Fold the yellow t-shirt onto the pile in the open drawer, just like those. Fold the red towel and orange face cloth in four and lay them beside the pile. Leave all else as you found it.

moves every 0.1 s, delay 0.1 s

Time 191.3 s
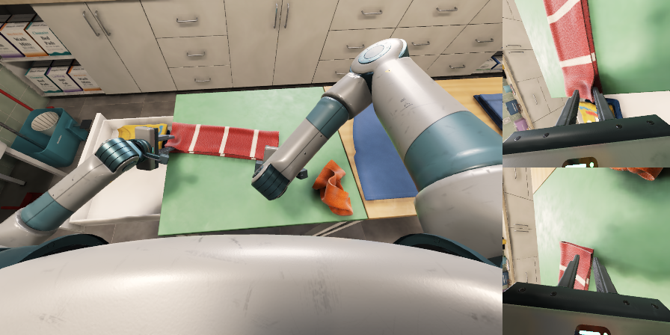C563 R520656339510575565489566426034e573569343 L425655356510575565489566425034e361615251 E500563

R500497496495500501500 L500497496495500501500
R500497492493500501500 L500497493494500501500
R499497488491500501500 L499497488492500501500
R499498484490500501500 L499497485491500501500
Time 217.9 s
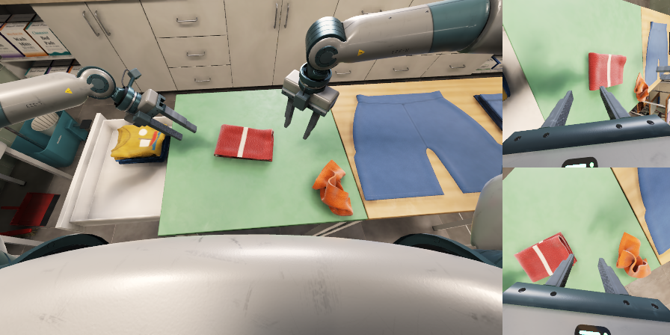C563 R534626347500600500580500440060e614540332 L444637351562578503578438499067e347564285 E500563

R462516512500486501500 L459510497500499487500
R462515511501487501500 L462511498500499487500
R462516510501487501500 L466511498500499488500
R461516510501488500500 L471511498500499488500
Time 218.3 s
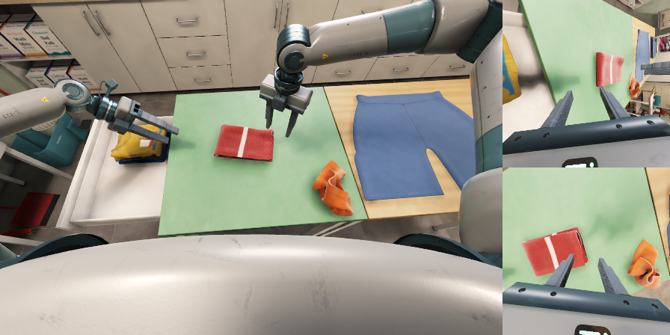C563 R521631351500600500589499454060e601544338 L430640351573568504568427501067e344567276 E500563

R462515509501488500500 L477511498500498488500
R463515508500488500500 L482511498500498488500
R465515507500488501500e463510510 L487512499500499490500e502511497
R468515507501488501500 L490513499500499493500
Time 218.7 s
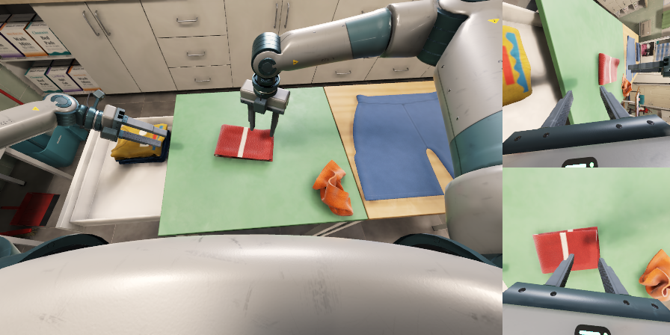C563 R509637354501600500594499467060e588548342 L422644350582557505557418502067e344570273 E500563

R472514506501489501500 L492515500500500495500
R476513505501489500500 L493516499500500496500
R480512504500489500500 L495517499500500496500
R484512503500490500500 L496516499500499496500
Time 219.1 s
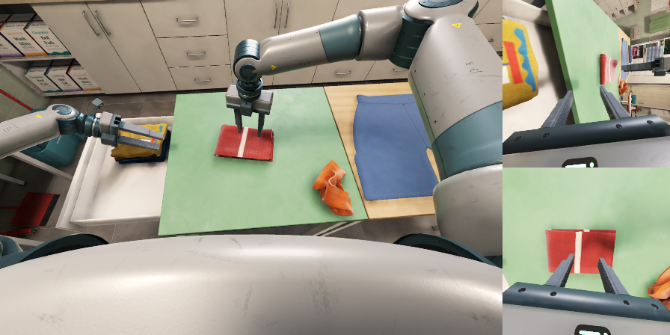C563 R499642357501600500598499479060e579551344 L419650350585552505552414502067e345574274 E500563

R489511502501492501500 L497515499500499496500
R493511501 L498513500500499497500
R496510500 L500511499500500498500
R497509500 L502508499
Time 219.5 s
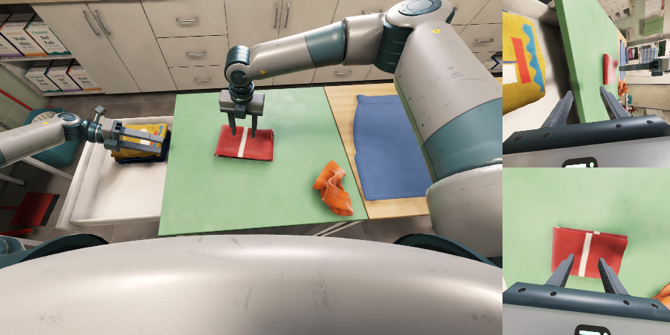C563 R495646358500600500599500488060e576554344 L418655351588548506548412503067e347578275 E500563

R497508500500500500500 L504506499500500499500
R498508500 L507505499
R499507499 L509504499
R500507499 L509503499
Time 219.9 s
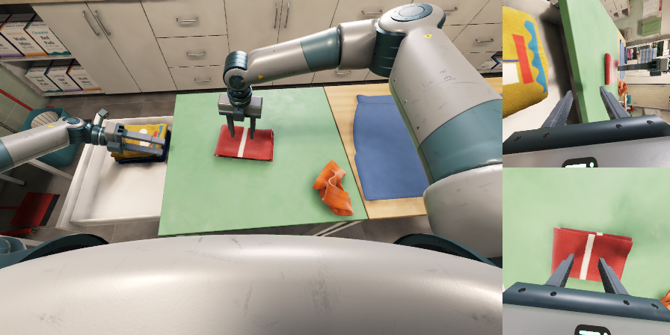C563 R494649358500600500599500488060e574556344 L419657351588547506547412503067e348580275 E500563

R500504499 L507502499
hold
hold
hold
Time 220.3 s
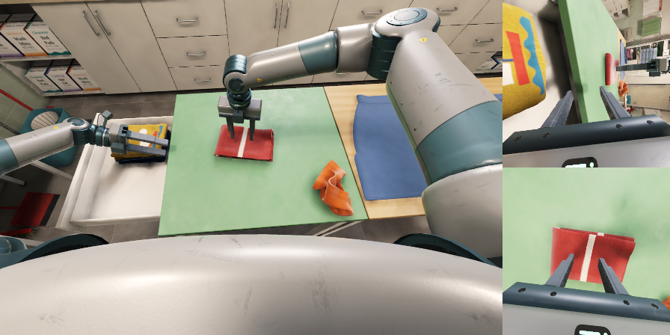C563 R494650358500600500599500488060e574557344 L421658350588547506547412503067e348581276 E500563

hold
hold
R502499499 L502498499
R503499499 L503498499
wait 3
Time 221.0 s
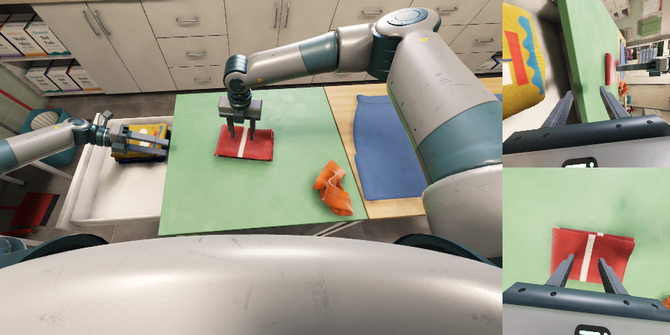C563 R494650358500600500599500488060e574557344 L422658350588547506547412503067e348581276 E500563

hold
R501500499
R501503499
R501505499
R501506499
R501506499
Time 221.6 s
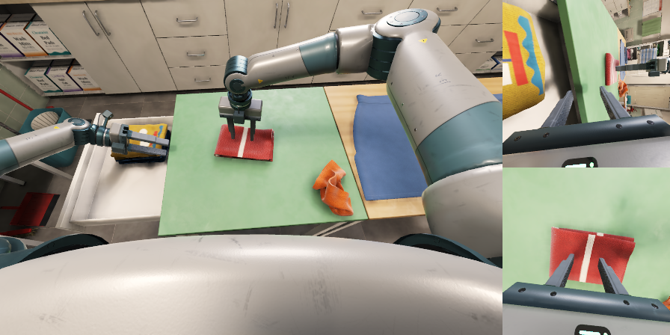C563 R494652358500600500599500488060e574558344 L422658351588547506547412503067e348581276 E500563

R501507499
R501507499
R501506499
R501505499
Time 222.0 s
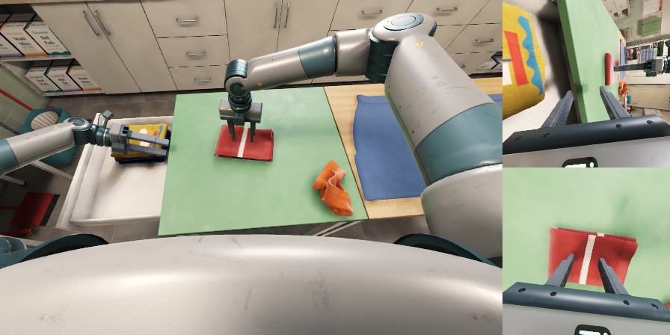C563 R494654358500600500599500488060e574559344 L422658350588547506547412503067e348581276 E500563

R501504499
R501503499
R501503499
R501503499
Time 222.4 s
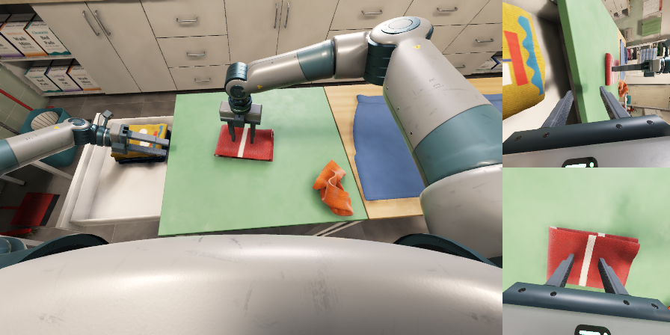C563 R494656358500600500599500488060e573560344 L422658350588547506547412503067e348581276 E500563

R501504499
R501504499
R501504499
R501505499
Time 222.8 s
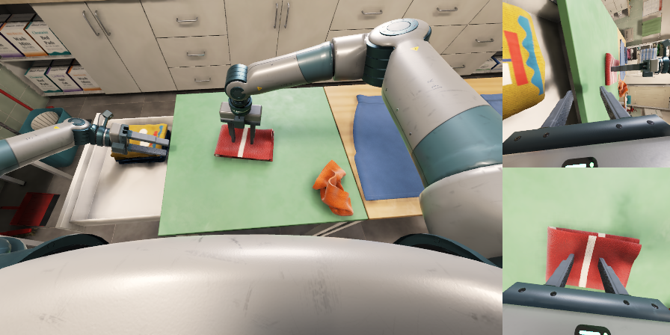C563 R494657358500600500599500488060e573561344 L422658351588547506547412503067e348581276 E500563

R501499499
hold
hold
hold
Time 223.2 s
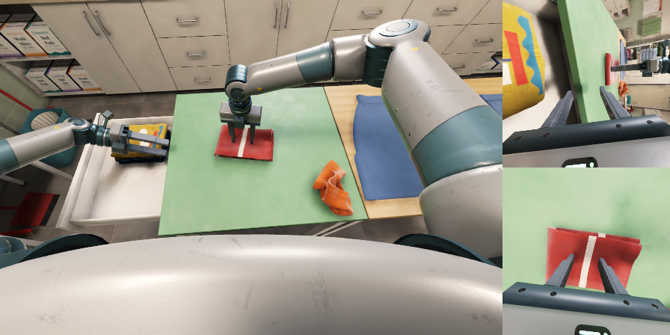C563 R494657358500600500599500488060e573561344 L422658351588547506547412503067e348581276 E500563

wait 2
R498500499
R495500499500499500500
R491500498
R487500497
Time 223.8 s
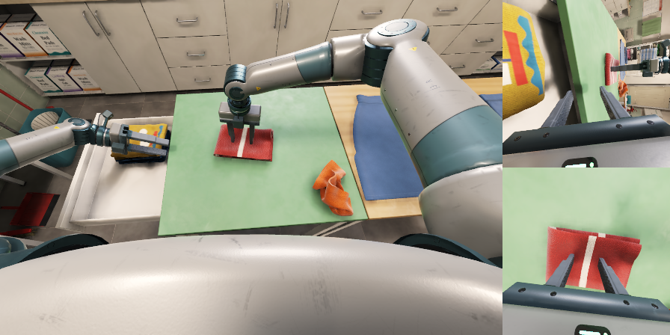C563 R493657358500600500599500489060e572561344 L421658351588547506547412503067e348581276 E500563

R484500497500498500500
R481500497
R478499497500498500500
R475500496500498500500
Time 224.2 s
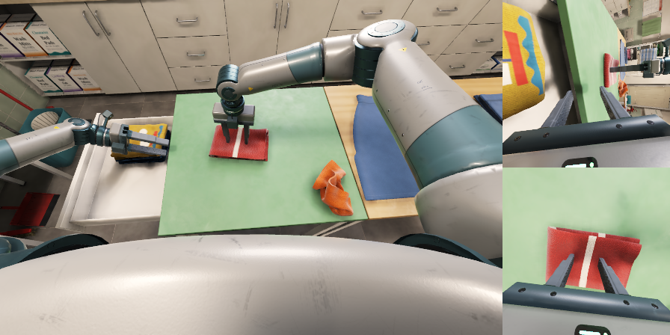C563 R487657358501600500600499490060e566562344 L421658351588547506547412503067e348581276 E500563

R472500496500497501500
R470500495500497501500
R468500496500497501500
R466500495500496500500
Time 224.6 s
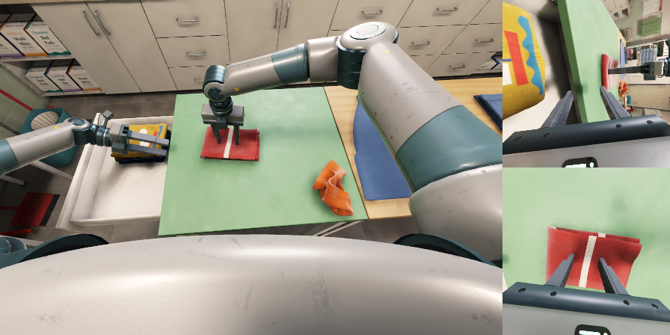C563 R478657357500600500600500493060e557563344 L422658351588547506547412503067e348581276 E500563

R465500495500496500500
R465499495500496500500
R465499496501497501500
R465500496501497501500
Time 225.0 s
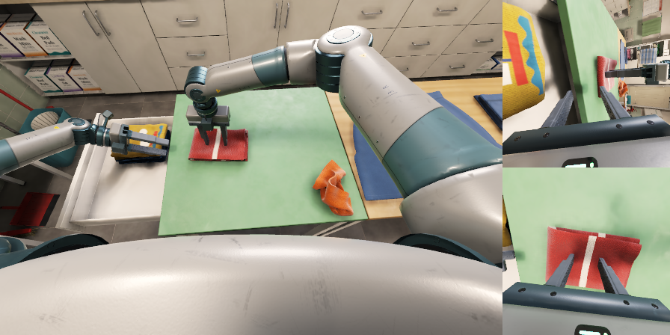C563 R466657356501600500600499498060e546564343 L422658351588547506547412503067e348581276 E500563

R465500496501496501500
R465500495500496500500
R467499495500497500500
R468500495500497500500
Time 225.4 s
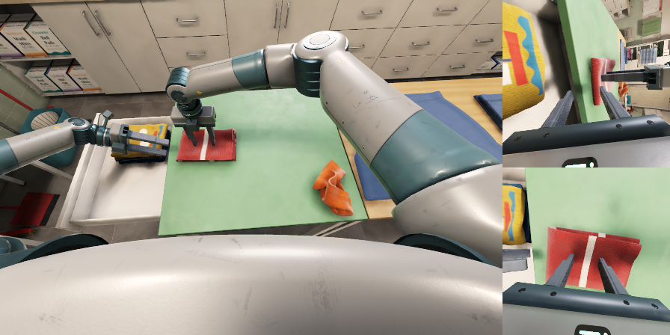C563 R455657355501600500600499502060e535565340 L422658351588547506547412503067e348581276 E500563

R470500496500497501500
R472500497500497501500
R475499497501497501500
R477499497
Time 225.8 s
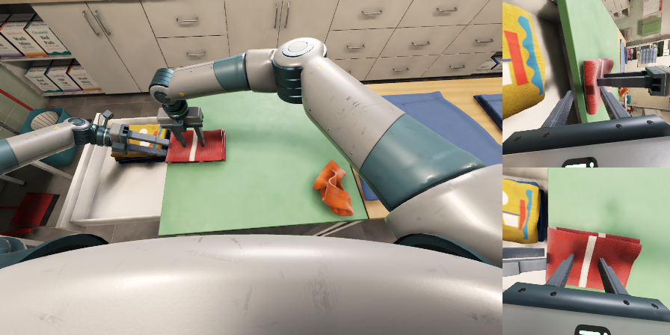C563 R445657354500600500600500505060e525566337 L422658351588547506547412503067e348581276 E500563

R481500497501498500500
R484500497
R487500498500499501500
R490500498500499501500
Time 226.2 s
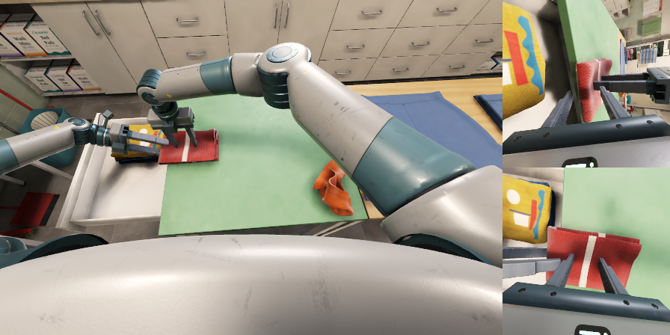C563 R439657353501600500600499507060e519567334 L422658351588547506547412503067e348581276 E500563

hold
hold
hold
hold
L501498501500500500495
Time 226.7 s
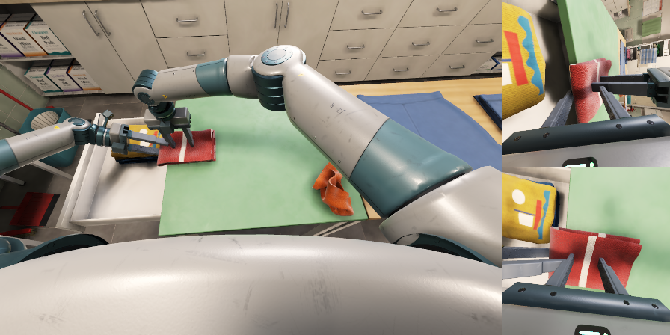C563 R437657353500600500600500508059e517567333 L422658351588547506547412503066e348581276 E500563

L501497502
L501497504500500500495
L501497504
L501497503500500500495
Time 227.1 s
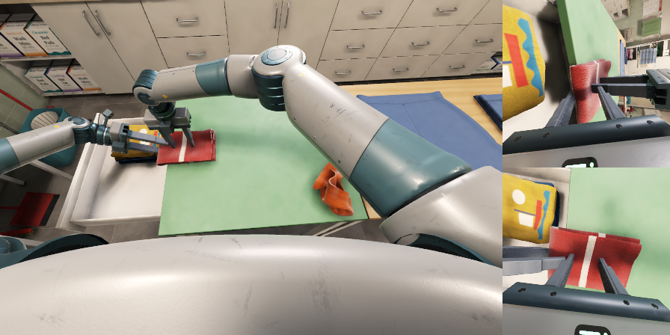C563 R437657353500600500600500508060e517567333 L422658352588547506546411503056e349581277 E500563

hold
L501498500500500500495
L501499499
L501499499500500500495
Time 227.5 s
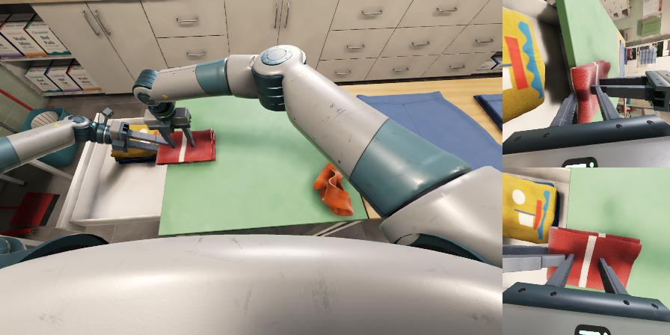C563 R437657353500600500600500508060e517567333 L422657352588547506546411503046e349581277 E500563

hold
L501499499500500500495
hold
L501499499500500500497
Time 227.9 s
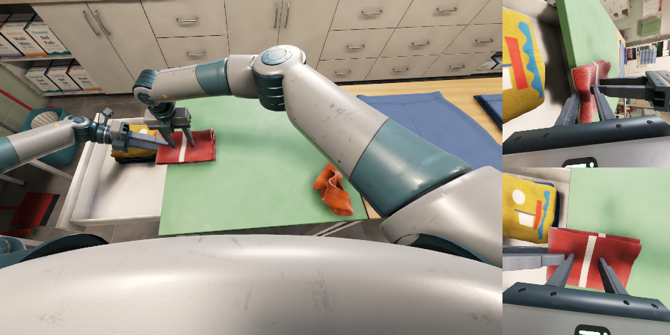C563 R437657353500600500600500508060e517567333 L422657352588546506546411503036e349581277 E500563

L501499499500500500495
L501499499500500500495
L501499499501500500495
L501499499501500500495
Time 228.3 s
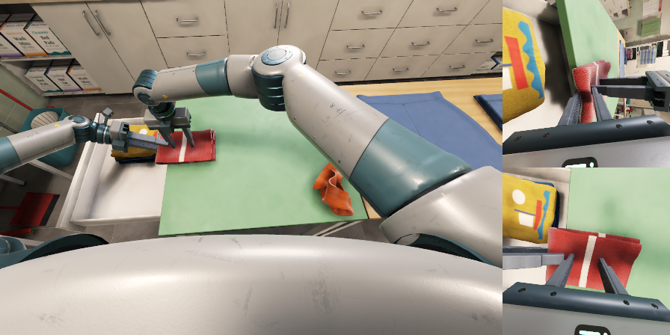C563 R437657353500600500600500508060e517567333 L422657352588546506546411503026e349581277 E500563

L501499499500500501495
hold
hold
L501498499500500500500
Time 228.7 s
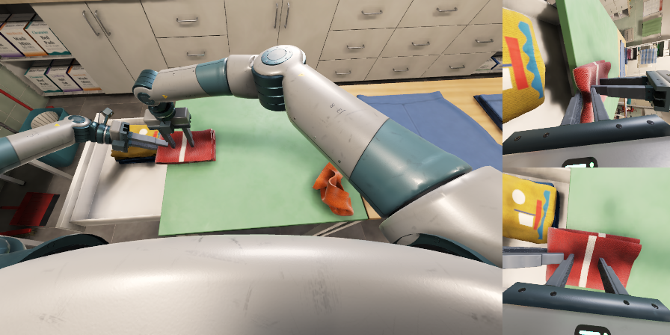C563 R437657353500600500600500508059e517567333 L422657352588547506547412503022e349581277 E500563

hold
L501499499500500500495
L501499499
L501499499500500500495
hold
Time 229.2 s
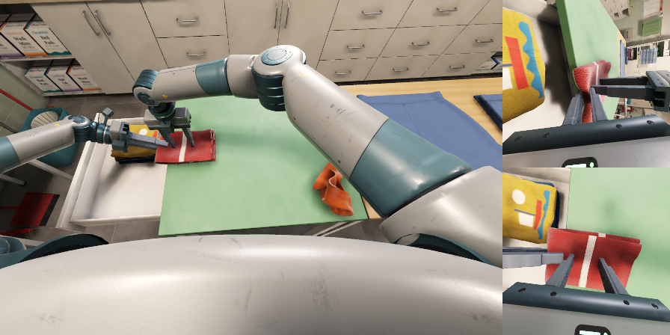C563 R437657353500600500600500508059e517567333 L422657352588547506547412503015e349581277 E500563

L501499499500500500495
hold
L501499499500500500495
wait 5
R501494499
R502488499
R502482499
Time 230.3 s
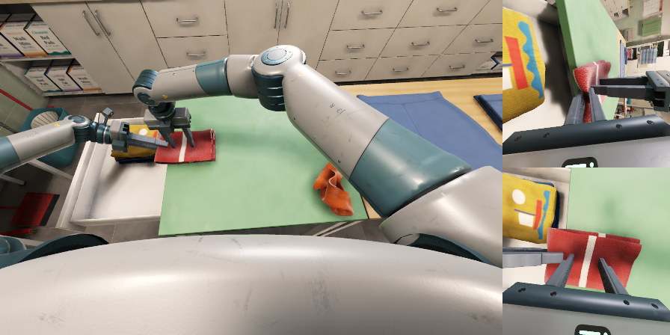C563 R437656353500600500600500508060e518566333 L422657352588547506547412503014e349581277 E500563

R504479499
R504476499
R505475499
R508476499
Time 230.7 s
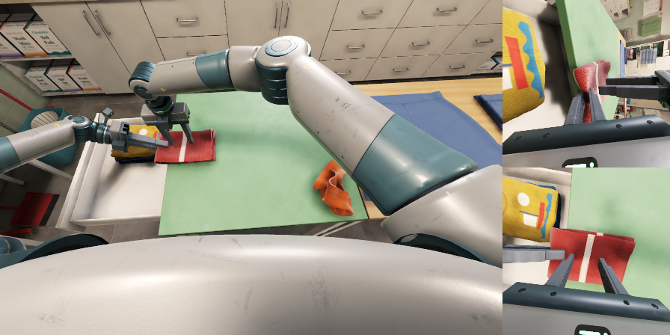C563 R438650353500600500600500507060e520562335 L422657352588547506547412503014e349581277 E500563

R512476499
R519477499
R527476498
R537476498
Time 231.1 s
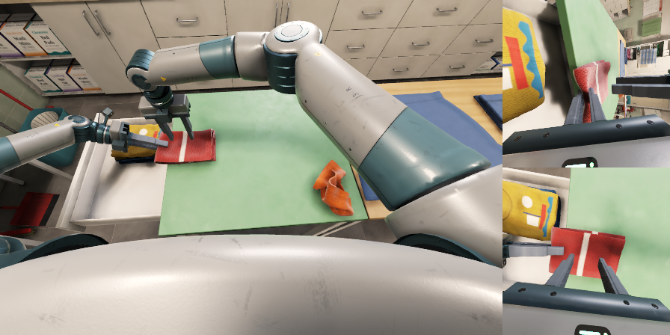C563 R442642353500600501600500508060e526556338 L422657352588547506547412503014e349581277 E500563

R545476498
R553476498
R558477497
R561479497
